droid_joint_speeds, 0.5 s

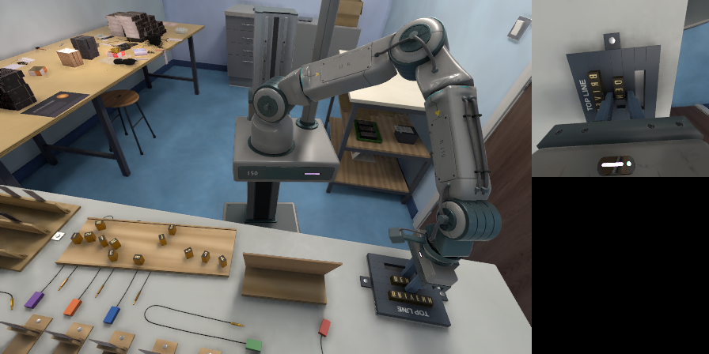R joints -61 54 -45 93 45 53 101, 538 292 833, 0 0 -100, -98 20 0, 25. Torso joints 496. Base. Camera 793 -91 1381, -74 8 -66, 6 100 6

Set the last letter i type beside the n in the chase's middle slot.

[-0.02, -0.12, -0.03, 0.10, -0.08, 0.01, -0.11, 0.77, 0.000, 0.000, 0.000, 0.000]
